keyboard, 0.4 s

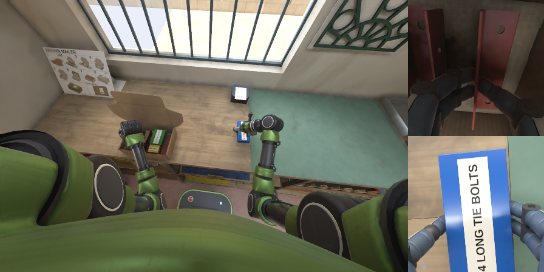R 237 716 407, 4 95 32, 99 0 -10, 64, tips 0 -38 145, 12 42 147, -12 42 146. L -390 747 363, 3 99 16, -99 0 14, 0, tips 0 8 145, 12 -7 146, -12 -6 147. Base. Camera 781, 0 88 47, 100 0 0

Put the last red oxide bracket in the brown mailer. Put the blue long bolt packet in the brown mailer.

R> a78 r21 s24 k3 q1 x15 L> r17 thumb 0 25 14 index 0 -21 10 middle 0 -23 11
